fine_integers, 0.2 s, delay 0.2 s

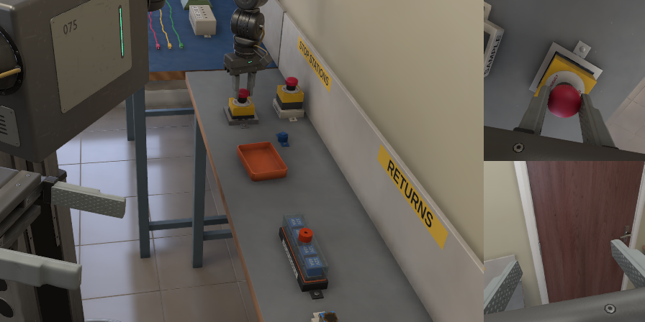R 460 -459 1358, 96 26 -7, 27 -95 17, 110. L 166 617 942, 0 0 -100, -61 -80 0, 36. Camera 728 -783 1724, -30 77 -56, 91 40 6
45991,-45868,135753,-21984,-4868,-20968,11000,16573,61746,94204,29761,-10031,-7,3560

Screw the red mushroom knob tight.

46018,-45890,135815,-21981,-4861,-20967,11000,16612,61758,94189,23832,-20459,1,2592
